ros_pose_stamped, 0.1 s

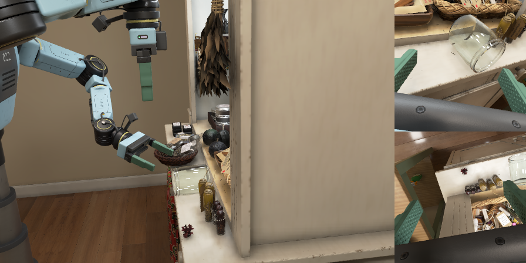R 445 -197 338, 0 0 -100, 0 100 0, 110. L 461 105 59, 82 -47 -34, -50 -86 -2, 110. Camera 460 -959 485, 10 95 -31, 99 -12 -4
right_pose: {position: {x: 0.4450, y: -0.1966, z: 0.3379}, orientation: {x: -0.001, y: -1.000, z: 0.000, w: 0.000}}
right_gripper: {position: 0.1100}
left_pose: {position: {x: 0.4609, y: 0.1052, z: 0.0594}, orientation: {x: 0.787, y: -0.219, z: 0.558, w: 0.143}}
left_gripper: {position: 0.1100}

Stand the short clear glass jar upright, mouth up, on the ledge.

right_pose: {position: {x: 0.4450, y: -0.1966, z: 0.3379}, orientation: {x: -0.001, y: -1.000, z: 0.000, w: 0.001}}
left_pose: {position: {x: 0.4627, y: 0.0971, z: 0.0573}, orientation: {x: 0.786, y: -0.202, z: 0.569, w: 0.132}}
